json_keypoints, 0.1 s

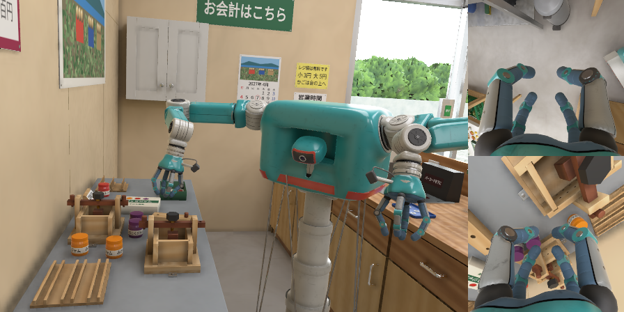R 467 -320 959, 27 -2 -96, 84 -48 25, 30, tips 0 -22 123, 20 0 122, 0 21 123, -20 0 122. L 421 408 1029, 40 13 -91, 11 -99 -9, 44, tips 0 29 123, 29 0 123, 0 -29 123, -29 0 123. Base. Camera 1294 633 1332, -76 -62 -19, -64 77 6
{"right": {"points": [434.8, -317.6, 1074.4, 446.5, -308.4, 952.7, 488.5, -332.2, 965.2], "thumb": [0.0, -22.2, 122.7], "index": [20.2, 0.0, 122.4], "middle": [0.0, 21.0, 122.7], "ring": [-20.1, 0.0, 122.4]}, "left": {"points": [373.0, 391.8, 1137.7, 424.5, 375.8, 1025.7, 417.1, 439.5, 1031.7], "thumb": [0.0, 29.1, 123.3], "index": [28.9, 0.0, 123.2], "middle": [0.0, -28.6, 123.3], "ring": [-29.3, 0.0, 122.9]}, "base": [0.0, 0.0, 0.000]}

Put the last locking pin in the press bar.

{"right": {"points": [388.9, -332.2, 1053.9, 399.3, -326.4, 931.7, 445.0, -347.2, 945.7], "thumb": [0.0, -23.0, 123.2], "index": [22.7, 0.0, 123.3], "middle": [0.0, 22.9, 123.7], "ring": [-22.6, 0.0, 123.2]}, "left": {"points": [372.9, 391.8, 1137.7, 424.5, 375.7, 1025.8, 417.1, 439.7, 1031.9], "index": [29.2, 0.0, 123.3], "middle": [0.0, -28.9, 123.3], "ring": [-29.6, 0.0, 123.0]}, "base": [-0.3, 0.0, 0.000]}
